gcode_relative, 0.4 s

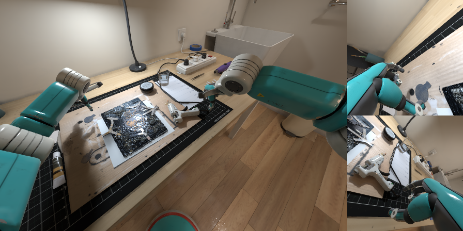R 443 -76 123, 0 -1 -100, 97 26 0, 26, tips 10 6 82, 10 56 83, 4 29 49, -6 27 44, -14 26 39. L 441 395 65, 1 4 -100, -35 -93 -4, 41, tips 10 5 78, 10 -64 78, 4 -28 49, -6 -26 43, -14 -26 40. Camera 137 9 382, 67 7 -74, 10 -100 0

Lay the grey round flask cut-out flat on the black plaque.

T1 G91 G1 X0.0 Y0.0 Z0.0 A0.0 B0.0 C0.0 S26.3
T2 G91 G1 X0.8 Y0.0 Z-13.4 A0.0 B0.0 C0.0 S16.9
T2 M100 (thumb) -0.1 -11.4 -2.5
T2 M100 (index) 0.0 9.6 -1.0
